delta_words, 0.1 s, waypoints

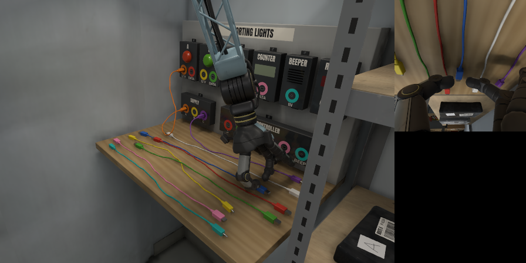R 194 420 608, 30 93 -22, 71 -6 70, 23, tips 0 -24 158, 30 125 156, 0 22 160, -30 122 159. Camera 447, 1 40 92, 100 -3 0

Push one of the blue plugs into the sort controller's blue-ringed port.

R left 8 down 11 away 6 tipnear 1 cw 5 open 1t500500500i500500500m500500500r500503497
